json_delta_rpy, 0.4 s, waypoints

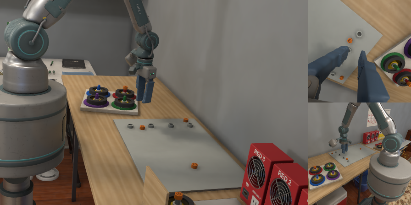R 489 142 127, 0 1 -100, -31 95 1, 31. Base. Camera 40 -1373 676, 30 89 -33, 95 -28 11

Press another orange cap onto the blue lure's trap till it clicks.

{"arm": {"position": {"x": 1.0, "y": -32.2, "z": -64.1}, "rotation": {"roll": -0.4, "pitch": 0.3, "yaw": -0.7}}}
